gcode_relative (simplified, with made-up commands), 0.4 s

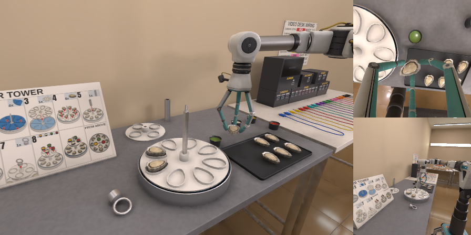R 495 -213 944, -1 0 -100, -59 -80 1, 44, tips 0 -28 199, 25 14 199, -24 15 199. Base. Camera 185 405 1253, 65 -65 -38, -70 -71 1

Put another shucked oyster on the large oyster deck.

G91 G1 X19.1 Y64.0 Z-4.6 A0.3 B-0.2 C-23.6 S29.2
M100 (thumb) 0.0 -1.4 0.4
M100 (index) 1.1 1.1 0.4
M100 (middle) -2.0 0.1 0.0
